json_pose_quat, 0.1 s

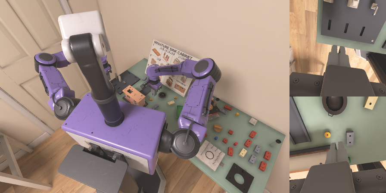R 476 -17 92, 0 -1 -100, -42 -91 1, 5. L 523 377 93, 0 0 -100, -42 -91 0, 5. Base. Camera -142 -202 865, 58 24 -78, 33 -94 -5
{"right": {"position": [0.476, -0.017, 0.092], "rotation": [0.003, 0.976, -0.216, 0.001], "gripper": 0.005}, "left": {"position": [0.523, 0.377, 0.093], "rotation": [0.001, 0.977, -0.214, -0.001], "gripper": 0.005}, "base": [0.000, 0.000, 0.000]}

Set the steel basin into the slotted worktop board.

{"right": {"position": [0.474, -0.017, 0.093], "rotation": [0.003, 0.976, -0.216, 0.002], "gripper": 0.007}, "left": {"position": [0.521, 0.377, 0.094], "rotation": [0.000, 0.977, -0.214, 0.000], "gripper": 0.007}, "base": [0.032, 0.000, 0.001]}
